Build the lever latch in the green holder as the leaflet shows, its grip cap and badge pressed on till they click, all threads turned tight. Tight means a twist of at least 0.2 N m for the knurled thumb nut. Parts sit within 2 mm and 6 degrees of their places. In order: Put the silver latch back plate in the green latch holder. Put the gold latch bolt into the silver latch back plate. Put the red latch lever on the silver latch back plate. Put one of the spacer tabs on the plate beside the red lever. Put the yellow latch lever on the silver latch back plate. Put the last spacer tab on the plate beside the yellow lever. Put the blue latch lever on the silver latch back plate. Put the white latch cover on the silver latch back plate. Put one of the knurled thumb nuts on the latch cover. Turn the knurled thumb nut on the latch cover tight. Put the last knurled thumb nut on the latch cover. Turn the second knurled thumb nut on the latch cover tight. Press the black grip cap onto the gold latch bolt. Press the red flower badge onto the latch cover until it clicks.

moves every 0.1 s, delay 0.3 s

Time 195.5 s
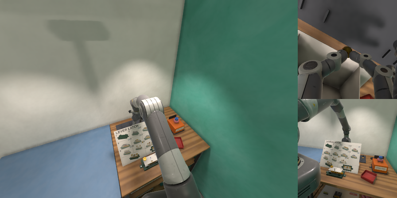C534 R474690421501600500548499588003t500488676i530598675m500514678r470596676e506573339

R512455507499466500500
R511457505500466500500
R511460501500466500500
R512464495499466500500
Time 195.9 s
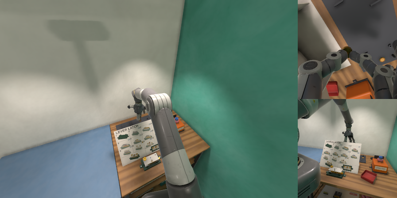C534 R479672424500600500504500600003t500488676i530597676m500514678r470595676e512568337

R512468491499466500500
R512474485499466499500
R512479479499466499500
R513484473499466500500
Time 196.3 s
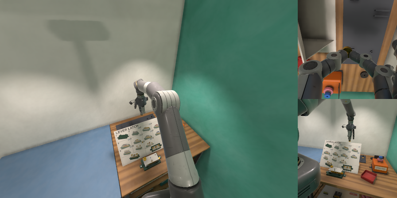C534 R484654424500600500452500588003t500488676i530596676m500514678r470595676e518562334

R513488468499466500500e520476475
R514492463500466500500e520476471
R514496458500466500500
R513500455499467500500
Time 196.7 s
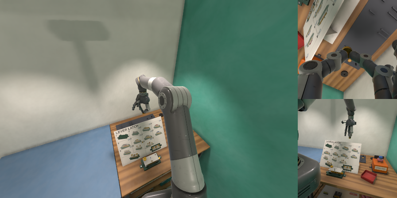C534 R489644415500600500414500551003t500488676i530596676m500514678r470595676e525552325

R513502456499467500500
R513505458499466499500
R513509461499466499500
R512514465499466500500
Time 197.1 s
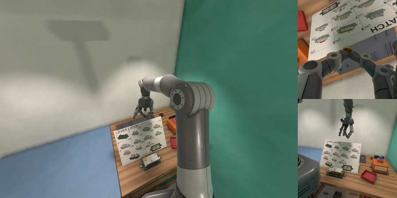C534 R495642397500600501400500501003t500488676i530596676m500514678r470595676e533541311

R512519468499466500500
R512523471499466500500
R511528474499466500500
R510533478499467500500
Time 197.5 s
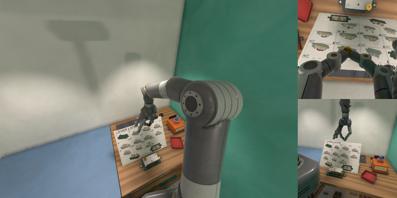C534 R501646379500600501414500450002t500488676i530596676m500514678r470595676e536535297

R511537482500466500500
R510540484500466500500
R510543485500466500500
R509544486500466500500
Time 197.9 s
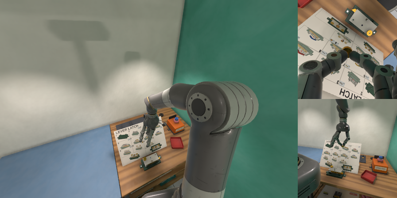C534 R506659368500600500451500413002t500488676i530596676m500514678r470595676e538534293

R509543486500467500500
R508541488500471500500e518515529
R507539490500477500500e522519531
R505534494500487500500e516518527
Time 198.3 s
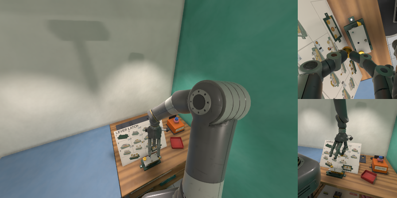C534 R511678361500600500503500400002t500488676i530596676m500514678r470595676e542537301

R502526497501495500500e506514521
R500514499501498500500e500507511
Re498502503
hold
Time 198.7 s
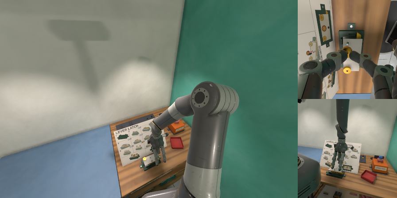C534 R513695356500600499537499407002t500488676i530596676m500514678r470595676e550545314

hold
R500506500
R500513500
R500513500
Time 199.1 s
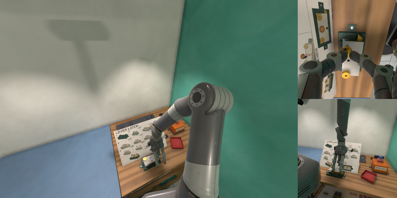C534 R514699356500600500539500408002t500488676i530596676m500514678r470595676e550547317

R500509500
R500504499
hold
Rm500485492
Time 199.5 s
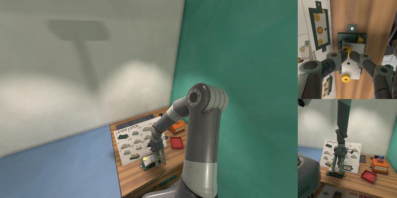C534 R514703356500600500539500408002t500488676i530596676m500514678r470595676e549549320

hold
Rt500512494m500485493
Rt500507496i500507496m500491495r500507496
Rt500498499i500520488m500501500r500517491
Rt500491500i500521487m500509502r500521487
Rt500491501i500516489m500510503r500519487
